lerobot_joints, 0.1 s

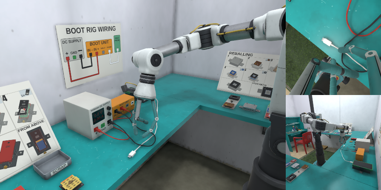R joints 80 20 -98 93 -94 64 -26, 442 111 69, -4 30 -95, 13 -94 -30, 49, tips 0 53 155, 17 10 200, -17 10 200. Torso joints 395. Base. Camera 24 574 487, 60 -71 -38, -76 -65 -1
{"j1.pos": 80.1, "j2.pos": 20.4, "j3.pos": -97.6, "j4.pos": 93.2, "j5.pos": -93.7, "j6.pos": 64.0, "j7.pos": -26.0, "grip.pos": 28, "thumb_x.pos": 0.0, "thumb_y.pos": 53.0, "thumb_z.pos": 154.7, "index_x.pos": 17.2, "index_y.pos": 9.9, "index_z.pos": 199.8, "middle_x.pos": -17.2, "middle_y.pos": 9.7, "middle_z.pos": 199.5, "t1.pos": 394.6, "forward.pos": 0.0, "left.pos": 0.0, "turn_left.pos": 0.0}

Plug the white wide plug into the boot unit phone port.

{"j1.pos": 79.8, "j2.pos": 19.8, "j3.pos": -97.7, "j4.pos": 92.5, "j5.pos": -93.9, "j6.pos": 63.7, "j7.pos": -26.3, "grip.pos": 28, "thumb_x.pos": 0.0, "thumb_y.pos": 53.0, "thumb_z.pos": 154.7, "index_x.pos": 17.1, "index_y.pos": 9.9, "index_z.pos": 199.8, "middle_x.pos": -18.0, "middle_y.pos": 9.9, "middle_z.pos": 199.5, "t1.pos": 394.6, "forward.pos": 0.0, "left.pos": 0.0, "turn_left.pos": 0.0}
